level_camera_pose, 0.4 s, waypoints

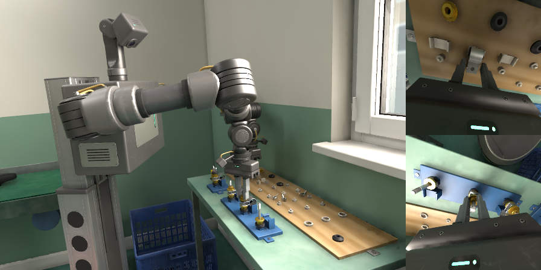R 107 383 887, 0 100 -1, -74 0 67, 17. L 195 425 1233, 0 100 0, 31 0 -95, 34. Base. Camera 455, -1 19 98, 100 7 0
R527596472500600499426500567017 L549606558500600500531500405034 B500500500

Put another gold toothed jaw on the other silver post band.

R527597472500600499426500567000 L549607558
